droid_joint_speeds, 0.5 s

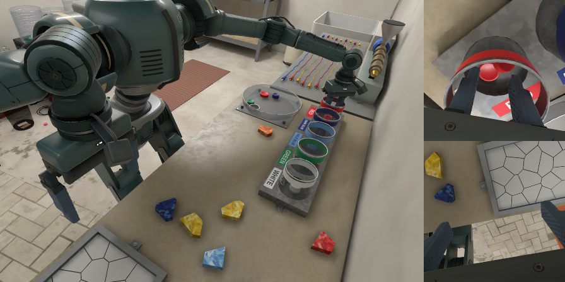R joints 108 88 -84 125 -75 110 -141, 305 -373 256, 0 0 -100, 1 -100 0, 110. L joints 78 52 -83 51 86 -83 -49, 550 488 60, 0 0 -100, -74 -67 0, 36. Torso joints 392. Base. Camera 571 -520 585, -37 68 -64, 85 53 7

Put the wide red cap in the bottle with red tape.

[0.00, 0.00, 0.00, 0.00, 0.00, 0.00, 0.00, 0.00, 0.15, 0.07, 0.05, 0.13, -0.03, -0.20, 0.05, 0.67, 0.000, 0.000, 0.000, 0.000]
